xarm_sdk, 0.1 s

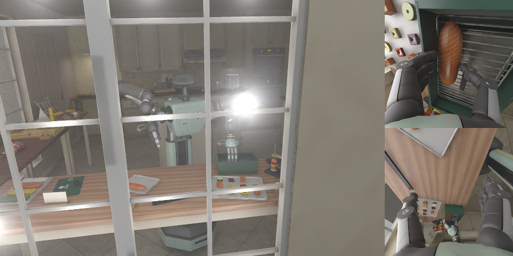R 405 -380 255, 6 22 -97, -97 24 0, 126, tips 0 -75 145, 23 74 147, 0 74 147, -23 74 147. L 556 86 83, 30 -15 -94, -83 44 -33, 45, tips 0 32 145, 23 -30 147, 0 -31 146, -23 -30 147. Base. Camera 1882 -886 784, -86 44 -28, 46 89 -3
right.set_servo_cartesian([405.2, -380.4, 255.4, -179.8, 13.3, -103.7])
right.set_gripper_position(850)
right.move_thumb(0.0, -75.3, 145.1)
right.move_index(23.0, 73.6, 146.7)
right.move_middle(0.0, 73.6, 146.7)
right.move_ring(-23.0, 73.6, 146.7)
left.set_servo_cartesian([556.5, 86.3, 83.4, -160.4, 0.1, -117.8])
left.set_gripper_position(304)
left.move_thumb(0.0, 32.0, 145.1)
left.move_index(23.0, -30.3, 146.6)
left.move_middle(0.0, -30.8, 146.3)
left.move_ring(-23.0, -30.3, 146.8)
base.move(0.0, 0.0, 0.0)

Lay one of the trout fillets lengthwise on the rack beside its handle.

right.set_servo_cartesian([405.3, -380.3, 255.4, -179.8, 13.3, -103.7])
left.set_servo_cartesian([556.5, 86.3, 83.4, -160.5, 0.1, -117.8])
left.set_gripper_position(278)
left.move_thumb(0.0, 28.0, 144.1)
left.move_index(23.0, -28.5, 146.1)
left.move_middle(0.0, -28.8, 146.3)
left.move_ring(-23.0, -28.6, 146.0)
base.move(0.0, -0.1, 0.0)
